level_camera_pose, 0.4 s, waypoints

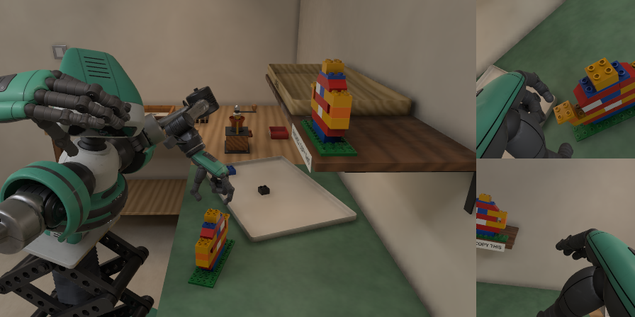R -194 156 470, 65 70 30, 76 -59 -27, 96, tips 15 -12 123, 21 106 124, 4 106 125, -13 107 122, -28 104 102. L -67 489 867, -4 99 -17, -97 0 25, 40, tips 15 -9 115, 15 -85 117, 6 -44 74, -10 -40 66, -22 -40 59. Base. Camera 621, 0 39 92, 100 -1 0
R452539368565570530576441473096t500500500i500500500m500500500r500500500l500500500 L483622467496599483403500525040t500500500i500500500m500500500r500500500l500500500 B500500500

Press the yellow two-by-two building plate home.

L483616478495599484403500525041m500500499l500500499
